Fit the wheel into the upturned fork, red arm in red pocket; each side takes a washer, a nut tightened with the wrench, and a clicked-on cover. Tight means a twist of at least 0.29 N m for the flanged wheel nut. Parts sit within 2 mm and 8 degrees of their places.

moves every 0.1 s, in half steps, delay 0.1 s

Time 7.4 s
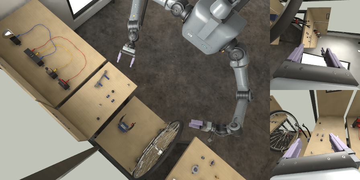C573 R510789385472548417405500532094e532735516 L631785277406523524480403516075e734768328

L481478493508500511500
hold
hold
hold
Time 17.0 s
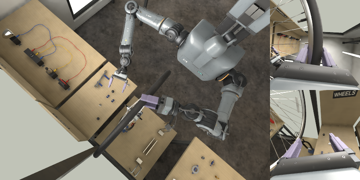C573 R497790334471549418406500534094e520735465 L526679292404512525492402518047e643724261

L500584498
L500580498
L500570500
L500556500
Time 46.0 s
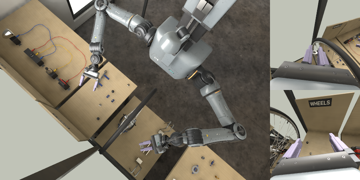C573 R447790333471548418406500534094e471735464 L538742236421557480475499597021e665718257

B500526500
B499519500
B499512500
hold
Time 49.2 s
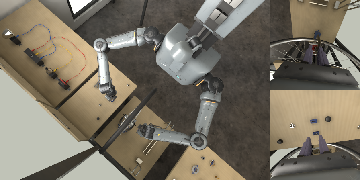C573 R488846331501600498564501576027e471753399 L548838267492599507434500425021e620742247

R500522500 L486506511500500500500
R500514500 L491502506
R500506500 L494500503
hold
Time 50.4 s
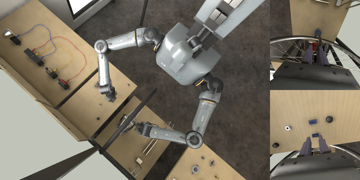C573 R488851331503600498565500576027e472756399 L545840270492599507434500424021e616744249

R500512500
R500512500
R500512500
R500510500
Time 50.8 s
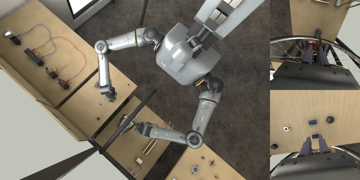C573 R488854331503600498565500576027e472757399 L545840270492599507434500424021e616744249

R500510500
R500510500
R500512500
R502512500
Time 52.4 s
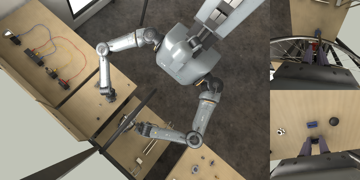C573 R488862331503600498565500576027e474761397 L545840270492599507434500424021e616744249

hold
hold
hold
R500500500500500500473
R500500502
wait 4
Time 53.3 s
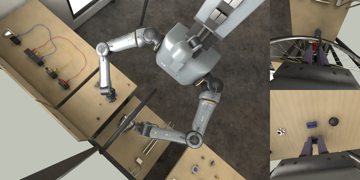C573 R488862331503600498565500576021e474761398 L545840270492599507434500424021e616744249

hold
R500486500
R500462498
R508444485
R522438462500502498500
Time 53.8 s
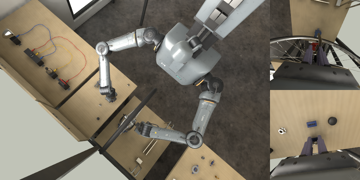C573 R489859331503600498565500576021e473759398 L545840270492599507434500424021e616744249

R538436437497502496500e499476449
R545434419495500495500e500460429
R547438417497500494500e504452418
R545446421497502494500e509450421
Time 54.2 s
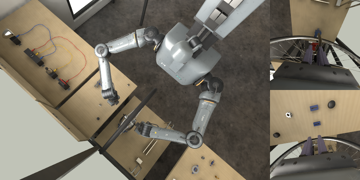C573 R496844319505600495565500576021e473753388 L545840270492599507434500424021e616744249

R542470436e514466437
R535502455498500498500e518494452
R530518473
R522516484
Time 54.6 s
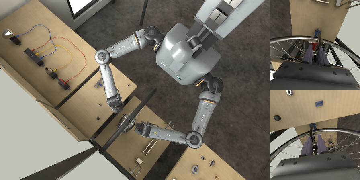C573 R504838304507600494566500575021e476746374 L545840270492599507434500424021e616744249

R514508487
R509502490
R505500495
hold
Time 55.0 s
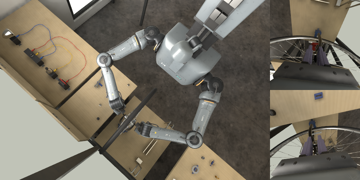C573 R508840301508599493566500575021e478748370 L545840270492599507434500424021e616744249

R500500500
hold
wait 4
R504500497 L497500505
R507500493500498500500 L495500507
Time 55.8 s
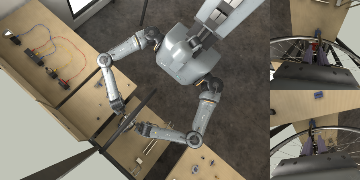C573 R508840301508599493566500575021e478748370 L545840270492599507435500424021e616744249

R509500492 L495500507500498500500
R509500492500498498500 L493500507
R509500492 L491500510
R509500492500500500500 L491500508
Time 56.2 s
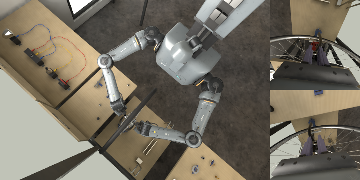C573 R510840299508599493565500576021e479748369 L543840272492599507435500424021e615744250

R509500492 L493500505
R509500492 L493500507
R509500494 L491500508
R509500494 L491500508
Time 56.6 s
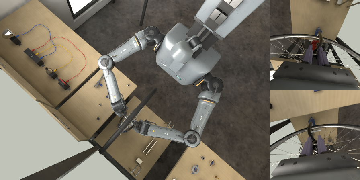C573 R512840298508599493565500576021e480749367 L542840273492599507435500424021e613744250

R509500492 L491500508
R507500493 L493500505
hold
hold
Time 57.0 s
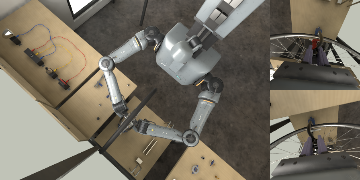C573 R514840296508599493565500576021e481749365 L540840274492599507435500424021e611745251

R502500500500500500511 L496500503500500502511
hold
hold
hold
hold
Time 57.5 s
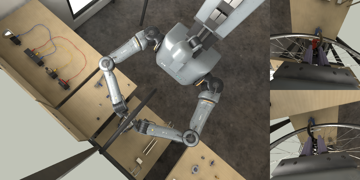C573 R514840296508600494565500576021e481749365 L540840274492599506435500424023e611745251

R502500500
R493494505 L501492496
R478480516 L515476483500502500500
R466470528499494504500 L525458467494510501500
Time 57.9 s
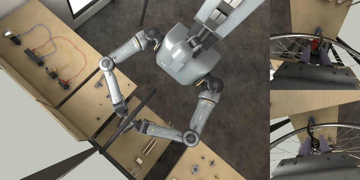C573 R514840297508599494565500576032e481749365 L541840274492599507435500424032e612744251

R462470537496480513500 L517440457485526505500
R461476543494466523500 L508428450475538506500
R459480544493458528500 L499422449468546505500
R461482543493456530500e478470536 L496420450468548505500e514436489
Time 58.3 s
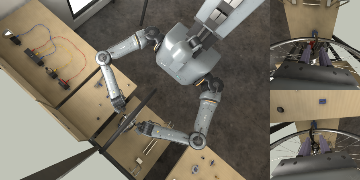C573 R506834304499600491553508585032e475744373 L544827265489599497423490437032e618736247

R463482543491456532500e478472540 L493420448469550507500e522436488
R464482541491456532500e479478546 L493418448467550508500
R464484541493456530500e480482552 L496420452467548508500
R462482541493456530500e482482560 L496418454469550507500
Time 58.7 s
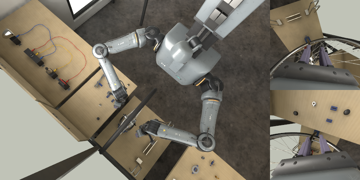C573 R498830314481596481518522596032e470738383 L543809254479595479407474474032e623722245

R464482541491456532500 L497418456468550505500
R464480541491456532500 L499416458467550508500
R464482541491456530500 L502418463467548508500
R468482538491456530500 L504418465469548507500
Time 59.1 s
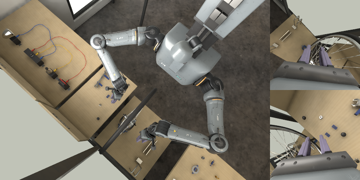C573 R489825323467588467479528594032e467735398 L542791244463587467407468518032e635713243

R470482536493460528500e503486615 L505422469471546507500
R473482533492462526500e514482615 L507426472473542507500
R475482531492462526500 L508430476473540507500
R475482531492464526500 L509432480473540507500
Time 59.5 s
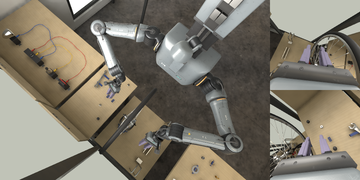C573 R483822331462579451447525581032e467732423 L543774237447577464421471555032e651710244

R475482533492462526500 L510428478472542505500
R474480535491458528500 L512420476470546505500e572496518
R470478536491456532500 L512420478471548507500e568498521
R471480533491460530500 L513422480471546507500
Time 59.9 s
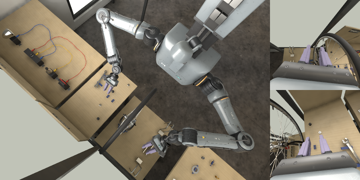C573 R477818338464568436422516561032e475732447 L546757232432567468445483582032e667709247

R478484528492466524500 L511434482475538506500
R483488521495474519500 L508450486481530505500
R490492514498484513500 L505468491486520502500
R495496505499492504500 L501486496494508501500
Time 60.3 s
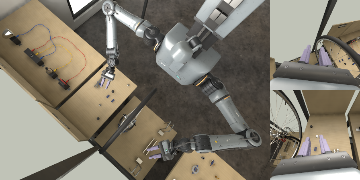C573 R472814345470559425408502538032e484730460 L548743229422558478472498596032e677710250

R498500500
L500500500
hold
B500499500
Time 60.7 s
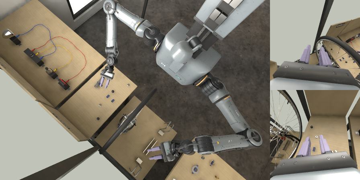C573 R472814346472558423406500535032e485730462 L548741228420557480475500597032e677710251

B500494500
B500486500
B500478500
B500471500
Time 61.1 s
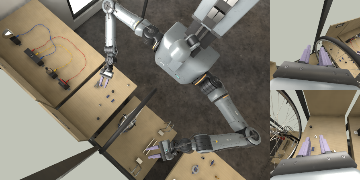C573 R469814348472558423406500535032e483730463 L545741231421557480475500597032e675710252

B500464501
B500457501
B500451501
B500446500
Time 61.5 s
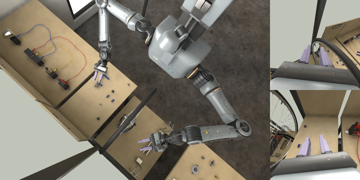C573 R456814359472558423406500535032e471730473 L533741242421557479475500597032e664710263

B500442500
B500438501
B500434501
B500432501
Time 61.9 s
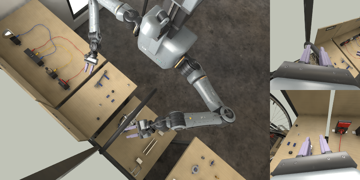C573 R436814376472558423406500535032e452730490 L513741259421557479475500597032e645710279

B500430501
B500430501
B500430501
B500431501
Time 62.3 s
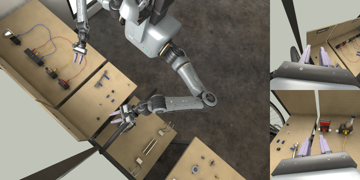C573 R413814396472558423406500534032e428730509 L490741279421557479475500597032e622710299

B500433501
B500435501
B500439500
B500443500
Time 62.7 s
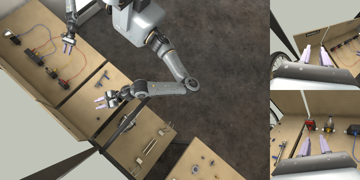C573 R390814414472558423406500534032e405730528 L468741298421557479474500597032e599710319

B500448501
B500453501
B500459501
B500466500
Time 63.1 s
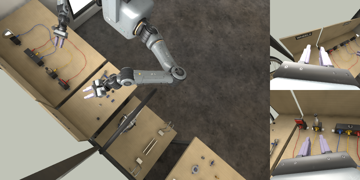C573 R373814429472558423406500534032e387730543 L451741312421557479474500597032e582710334

B500473500
B500480500
B500488500
hold
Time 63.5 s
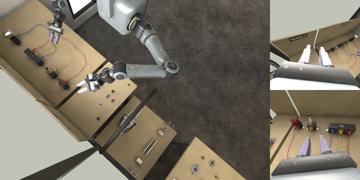C573 R365814436472558423406500534032e377730551 L443741319421557479474500597032e572710343

hold
hold
hold
hold
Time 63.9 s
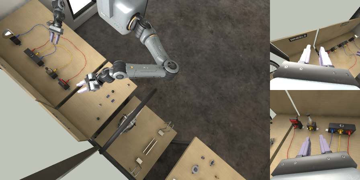C573 R365814436472558423406500534032e377730552 L443741319421557479474500597032e571710343

hold
hold
L504528499503500493500
L510558500504500485500
L516584499506500479500
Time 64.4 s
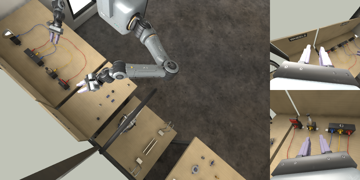C573 R365814436472558423406500534032e377730552 L443743319422559479474500597032e571710343

L518604499508498474500
L520618501507498470500e469506487
L522622500509500468500e465504486
L524622498509500468500e455510483
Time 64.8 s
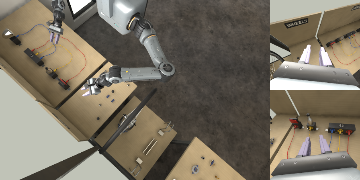C573 R365814436472558423406500534032e377730552 L447765319435573482473500596032e566712341

L524624498509498468500e455512483
L524622500509498468500
L524620500509500468500
L524622500509500468500
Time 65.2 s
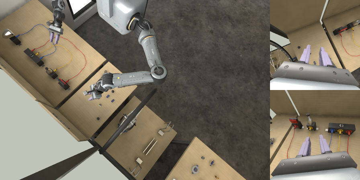C573 R365814436472558423406500534032e376730552 L452792319454588487473500596032e556715337

L524622500509498470500
L524620500509498470500
L524620500509498468500e416536494
L524616500509500468500e411540501
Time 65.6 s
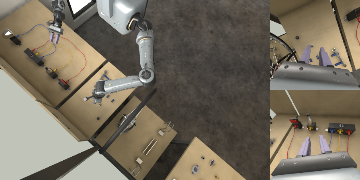C573 R365814436472558423406500534032e376730552 L458820319477597494472499596032e541723335

L522608500507500472500e420544508
L518592501505500479500e437546511
L510572500502500487500
L504554501501500494500
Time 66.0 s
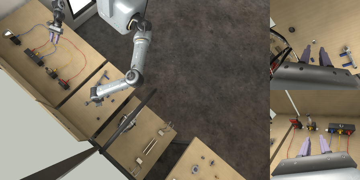C573 R365814436472558423406500534032e376730552 L462843319497600499472500596032e523732336

L502540500
L502522498
hold
hold
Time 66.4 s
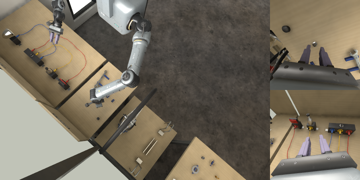C573 R365814436472558423406500534032e376730552 L463852319500600500472500596032e519738337

hold
hold
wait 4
L502518502500502500500
L504536501500504500500
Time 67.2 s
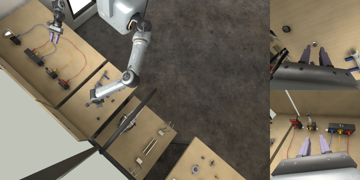C573 R365814436472558423406500534032e376730552 L463853319500600500472500596032e519738337

L502540502
L500534500
L500528500
L500524500
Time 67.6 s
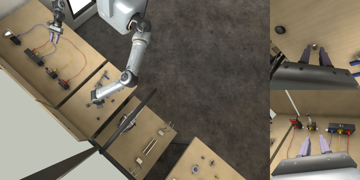C573 R365814436472558423406500534032e376730552 L463861319500600500474500596032e517743339

L500512500
L500504500
hold
hold
hold
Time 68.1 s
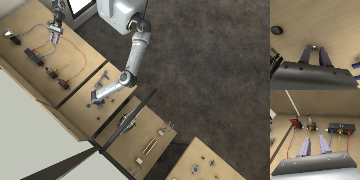C573 R365814436472558423406500534032e376730552 L463863319500600500474500596032e516745340

L500500500500500500468
hold
hold
hold
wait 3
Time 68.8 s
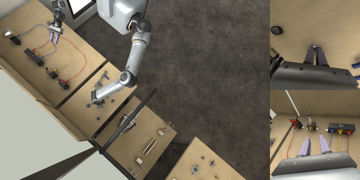C573 R365814436472558423406500534032e376730552 L463863319500600500474500596014e516745340

hold
L500486500
L500462500
L496434499499500504500
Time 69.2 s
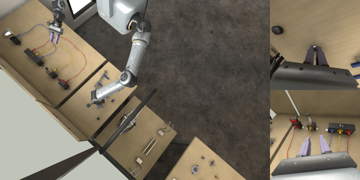C573 R365814436472558423406500534032e376730552 L463861319500600500474500596014e516744339

L489412498498500513500
L484394499495500519500
L480382499494500525500e579432487
L476376500493502530500
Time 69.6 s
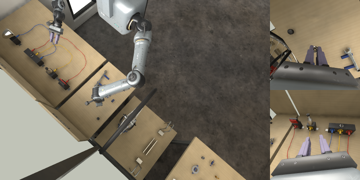C573 R365814436473558423406500534032e377730552 L461840319489599496474500596014e527733335

L474374500493502532500
L474372500493500532500
L476372500493500530500
L475372498491500530500
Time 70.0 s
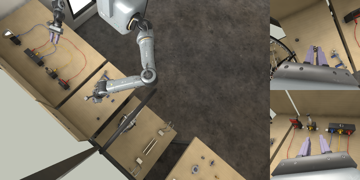C573 R365814436473558423406500534032e376730552 L455812319466593491474500597014e546722335

L474372500491500530500
L476372500493500530500e551472516
L476370500493500532500e550474518
L476370500493500532500e543482517
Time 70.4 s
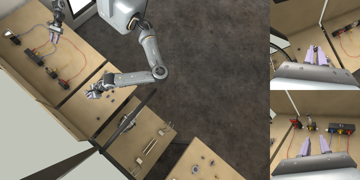C573 R365814436472558423406500534032e376730552 L450784319446583485474500597014e559715338

L476370500491500530500e539486516
L476374500491500530500e533486515
L480382499493500528500e524488512
L484400499494500523500e518490509
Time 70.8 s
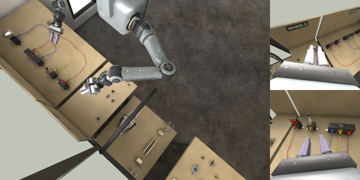C573 R365814436472558423406500534032e377730552 L445755319428567480474500597014e568711342

L486426500495502517500
L490454502498502511500
L496480501
hold
